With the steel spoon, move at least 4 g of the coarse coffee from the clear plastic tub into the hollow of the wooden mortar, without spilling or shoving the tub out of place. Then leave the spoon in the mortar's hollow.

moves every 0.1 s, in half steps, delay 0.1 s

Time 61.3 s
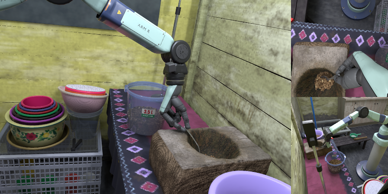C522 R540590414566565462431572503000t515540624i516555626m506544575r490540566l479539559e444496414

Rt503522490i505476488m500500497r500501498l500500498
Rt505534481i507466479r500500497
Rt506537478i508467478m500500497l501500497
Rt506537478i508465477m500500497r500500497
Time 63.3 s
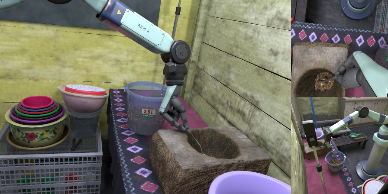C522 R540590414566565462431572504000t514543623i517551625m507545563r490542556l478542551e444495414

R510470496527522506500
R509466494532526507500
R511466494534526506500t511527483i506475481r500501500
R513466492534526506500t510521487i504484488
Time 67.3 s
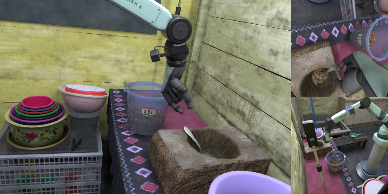C522 R537575416563571467452568555009t512530624i519563626m506543574r490540563l478539559e437480398

R496556513487502494500t502501500i498500500r500500502
R503542506i498499500r500500502
R504524501
R504510501500500498500
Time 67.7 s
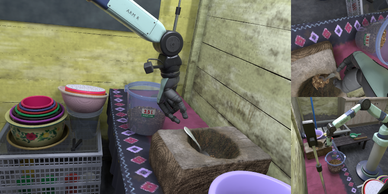C522 R537584418565566462455574550009t514530624i517564626m506544574r490540565l478540560e438482404

hold
Rt501501500i499499500
hold
hold
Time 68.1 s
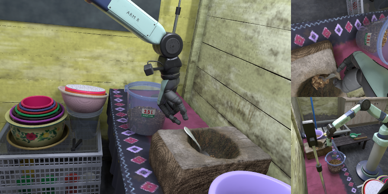C522 R537585418565565461455574550008t514531624i516563626m506544574r490540566l478540560e439482405

hold
hold
hold
hold
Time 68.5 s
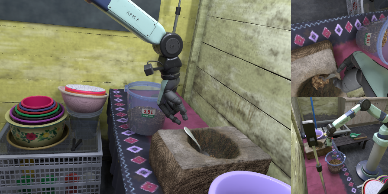C522 R537585418565565462455574550007t515531624i516563626m506544574r490540566l478540560e439482405

hold
hold
hold
hold
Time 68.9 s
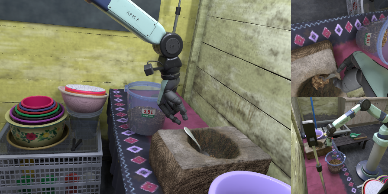C522 R537585418565565462455574550007t515531624i516563626m506544574r490540566l478540560e439482405

hold
R504498497507510503500t500499500i499502499
R508496497513520506500
R513492494526536508500
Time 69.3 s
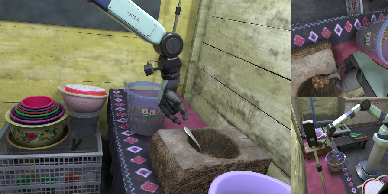C522 R537585418564566461456573552008t515531624i515563625m506544575r490540566l478540560e439483404

R517492493534546510500i500501500
R522490488540554511500
R524490486541558513500
R524490486543560513500
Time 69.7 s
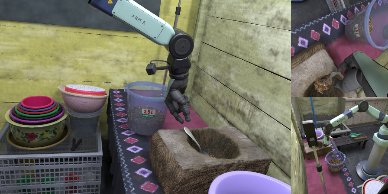C522 R539584417549577460469558575009t515530624i515564625m506544575r490540566l478540560e441487400

R524492486543560513500
R524498486543560513500
R524504484543560513500
R524514484543560513500
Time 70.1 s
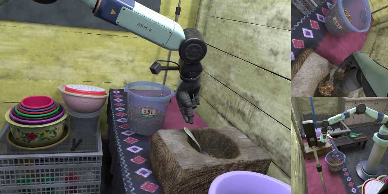C522 R543583414529590467495536593009t515530624i515564625m506544575r490540566l478540560e443494395

R523520482545560513500
R522526484543560513500
R521528482543560513500
R521528482543560513500
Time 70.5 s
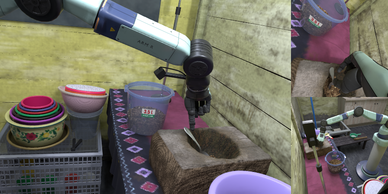C522 R546587412513598483527513595009t515530624i515564625m506544575r490540566l478540560e444503389

R521528480541556513500
R516524485534548510500
R512518490526536508500
R507510495517522503500
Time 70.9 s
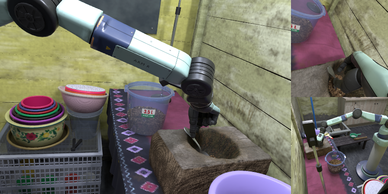C522 R548591410503600503555496583009t515530624i515564625m506544575r490540566l478540560e444510384

hold
hold
hold
hold
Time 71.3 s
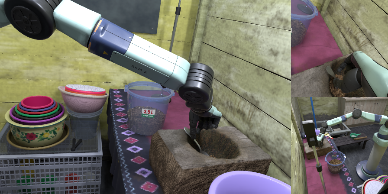C522 R549592410502600508561492579009t515530624i515564625m506544575r490540566l478540560e444511381

R500506500
R500512500
R500520502
R501524504
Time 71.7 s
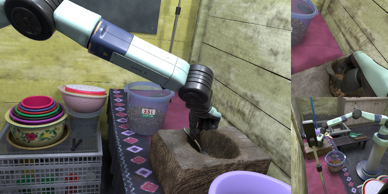C522 R549593410502600508561492579009t515530624i515564625m506544575r490540566l478540560e444512381

R501524504
R500520502
hold
R500506500
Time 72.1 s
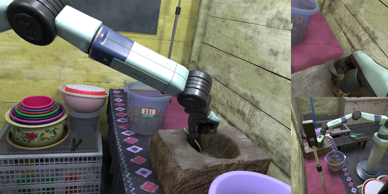C522 R549597411502600508561492579009t515530624i515564625m506544575r490540566l478540560e445515382

hold
Rt500504500i500497500
hold
Rt500504500
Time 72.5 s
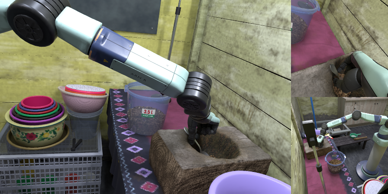C522 R549597411502600508561492579006t515532624i515563625m506544575r490540566l478540560e445515382

Rt500504500i500497500
Rt500504500
Rt500504500i500497500
Rt500504500i500496500
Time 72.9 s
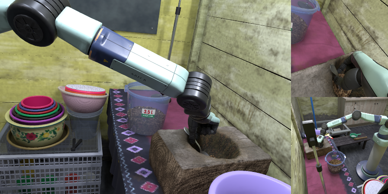C522 R549597411502600508561492579000t515537624i516560625m506544575r490540566l478540560e445515382

Rt500501499i500498499
Rt501504498i501496498m500500498r500500498l501500498
Rm500500497r500500497
Rt501506499i501495499l501500497
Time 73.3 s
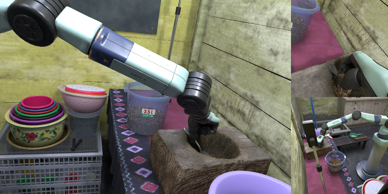C522 R549597411502600508561492579000t515537624i516558625m506544574r490540565l479540559e445515382

R498496502m500500497r500500497
R495492505t500502500i500498500m500500497l500500498
R491486508m500500497r500501498
R487482508l500501499
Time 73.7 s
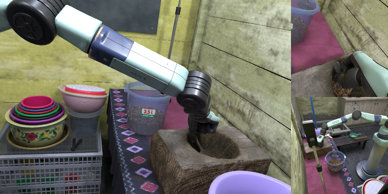C522 R549596411502600508561492579000t515541624i516556624m506544570r490540561l479540556e444514382

R485478509
R484478511
R482482513
R482484513
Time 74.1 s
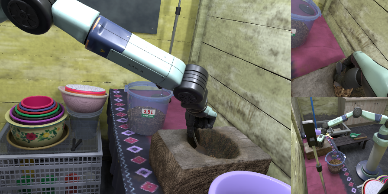C522 R546593413503600508561492579000t515541624i516555624m506544569r490541561l479541555e443509380

R484486511
R487490508t502501500
R491494506
hold
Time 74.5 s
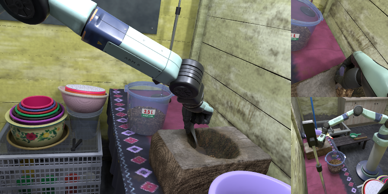C522 R544591414502600508561492579000t514541623i516555624m506544569r490541561l479541555e442504379

hold
Rt500502501i500499501m500499506r500499506l500499504
hold
Ri500498501
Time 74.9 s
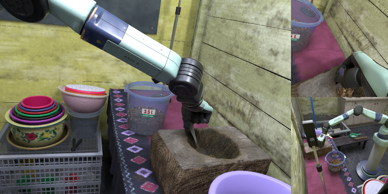C522 R544591414502600508561492579000t514542624i516555625m506543572r491540564l479540557e441503379

Ri501496500
Rt501504499i500496499m500501500r500500499
Rt501508498i501494498m500500497r500500497l500500498
Ri501494498
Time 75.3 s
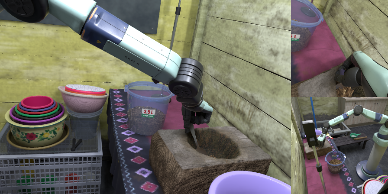C522 R544591414502600508561492579000t514542625i516553626m506543574r491540566l479540559e441503379

Rm500500497r500500497l501500497
Rm500500497r500500497
Rm500500497l500501498
Rt501505498m500500497r499501498l500501498
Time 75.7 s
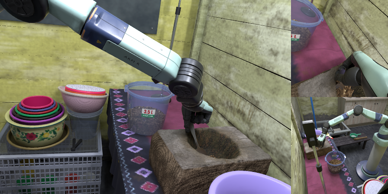C522 R544591414502600508561492579000t514543625i517554626m506543570r491540562l479540556e442503379

hold
hold
Rr500501499
hold
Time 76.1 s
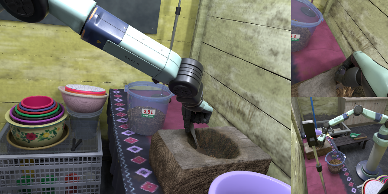C522 R544591414502600508561492579000t514543625i517553626m507543568r490541560l479541554e442503379

Rt501506498
hold
hold
Rm500501499
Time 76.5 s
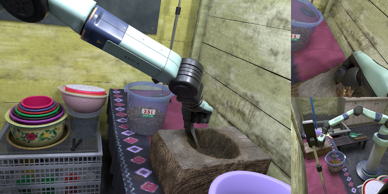C522 R544591414502600508561492579000t514543625i517553626m507543568r490541560l479541554e442503379

Rt501507498
hold
hold
Rr500500499l500500499
hold
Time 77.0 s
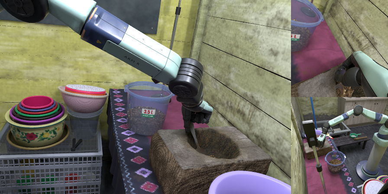C522 R544591414502600508561492579000t514543625i517553626m506544567r490541560l479541554e442503379

hold
hold
hold
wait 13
Rt501504498i500496498r500500501l500500501
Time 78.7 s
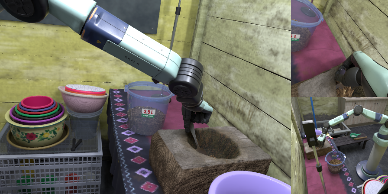C522 R544591414502600508561492579000t514543625i517553626m506544567r490541559l478541553e442503379

Rt501495500i499504500m500499503r500500502l500500502
Rt501487500i499511500m500500506r500498504l501498503
Rt501485500i499513500m500501504r500499506l501498504
Rm500500502
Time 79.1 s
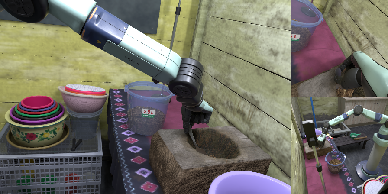C522 R544591414502600508561492579001t515535625i516560626m507544571r490540562l479539556e442503379

Rm500500502r500500502
Rr500500501l500500501
Rt500501500i500499500m500499502l500500501
R500492500i500498500
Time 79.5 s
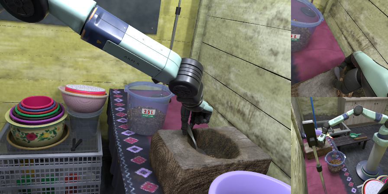C522 R544591414502600508561492579014t515527624i515567625m507544573r490540565l479539559e442503379

R500480500
R500462498
R499450496
R499446494
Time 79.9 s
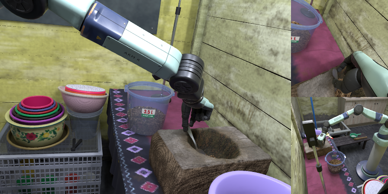C522 R544587414502600508561492579011t515528624i516565625m507543574r490540566l479539559e441501379

R499450496
R500464498
hold
R498492500
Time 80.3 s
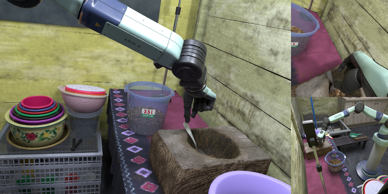C522 R543579414503600508561492579011t515528624i516565625m507543574r490540566l479539559e440496379

hold
hold
hold
hold
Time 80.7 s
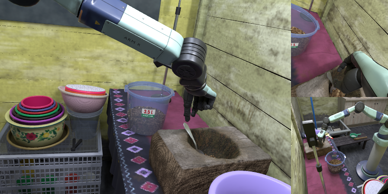C522 R543579414502600508561492579011t515528624i516565625m507543574r490540566l479539559e439495379

hold
hold
hold
hold
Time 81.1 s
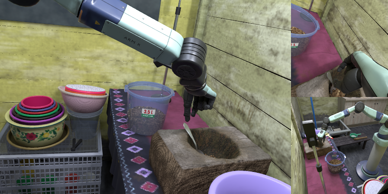C522 R543579414502600508561492579011t515528624i516565625m507543574r490540566l479539559e439495379

hold
hold
hold
hold
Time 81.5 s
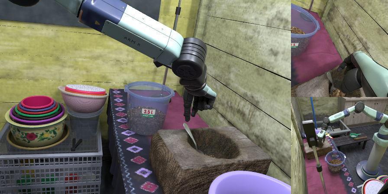C522 R543579414502600508561492579011t515528624i516565625m507543574r490540566l479539559e439495379

hold
hold
hold
hold
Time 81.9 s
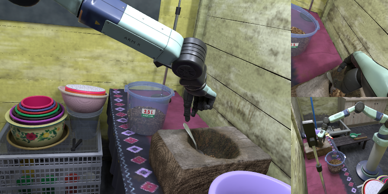C522 R543579414502600508561492579011t515528624i516565625m507543574r490540566l479539559e439495379

hold
hold
R498500502494492499500t500502500i500498500
R497500509487484498500t500506499i500494499m500500498r500501498l500501499
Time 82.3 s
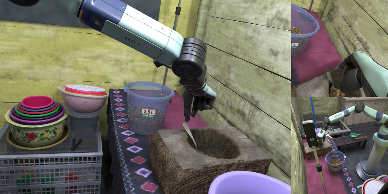C522 R543579414502600508561492579011t515528624i516565625m507543574r490540566l479539559e439495379

R492500515477470496500t500502499i500497499m499500500r500501500l500501500
R490502522469460495500t500505499i500495499m500500498r500500498l500501499
R486502525462450494500t500498501i500502501m500500501r500500501l500500501
R485502529460446493500
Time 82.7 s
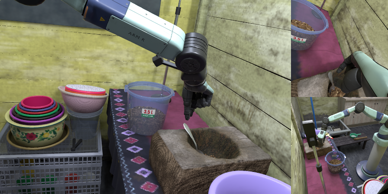C522 R542579416504600495546502589004t515533623i516560625m506543573r490540565l478540558e440495383

R484500527460444493500
R485502529458444493500
R484502527458444493500
R484504525458446493500
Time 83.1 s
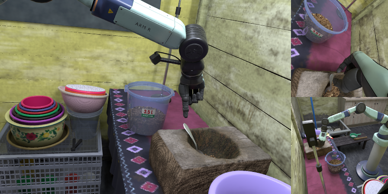C522 R540579420514596475516523596008t515531625i516563626m506543574r490541566l478539559e442494392

R487508520458444493500
R490512514458444493500
R493518509458444493500
R496520503460446493500
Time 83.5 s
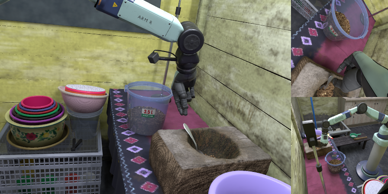C522 R538580422529587460488545588008t515531625i516563626m506543574r490541566l478539559e442492400

R498520502460446493500
R500520498462450494500
R498516500469458495500
R500514498475468496500
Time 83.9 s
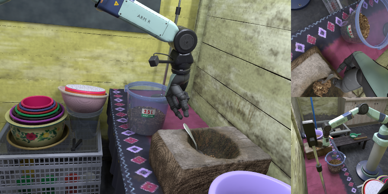C522 R539583422545576453465564569008t515531625i516563626m506543574r490541566l478539559e442491407

hold
R500504498
hold
R500500500500498500500
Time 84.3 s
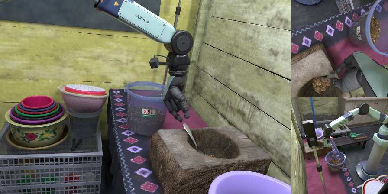C522 R539584422552571452459570559008t515531625i516563626m506543574r490541566l478539559e442490410

hold
hold
hold
hold
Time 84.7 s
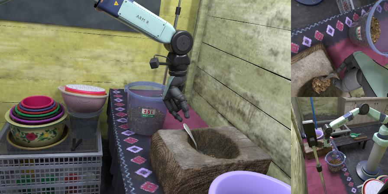C522 R539584422552571452459570559008t515531625i516563626m506543574r490541566l478539559e442490410

hold
hold
hold
R499504496
